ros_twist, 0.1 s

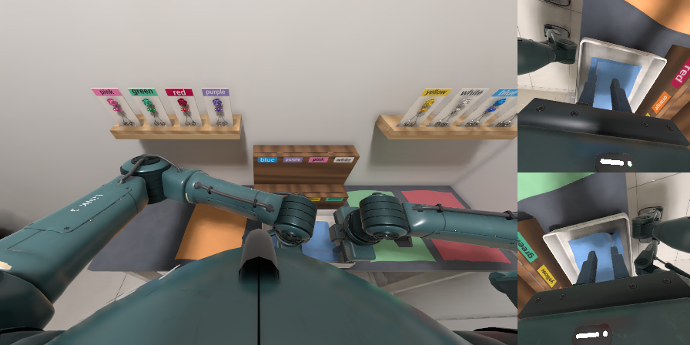R 281 -211 68, 14 0 -99, -99 2 -14, 26. L 279 -65 70, 15 -1 -99, 99 0 15, 26. Base. Head 0 48. Camera 108 0 544, 67 0 -74, 0 -100 0

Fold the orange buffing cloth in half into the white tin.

right_twist: {linear: {x: 0.039, y: 0.000, z: 0.082}, angular: {x: 0.01, y: 0.17, z: 0.01}}
right_gripper: {position: 0.026}
left_twist: {linear: {x: 0.044, y: -0.003, z: 0.076}, angular: {x: 0.00, y: 0.18, z: -0.01}}
left_gripper: {position: 0.026}
cmd_vel: {linear: {x: 0.000, y: 0.000}, angular: {z: 0.00}}
head: {pan: 0.00, tilt: 0.00}
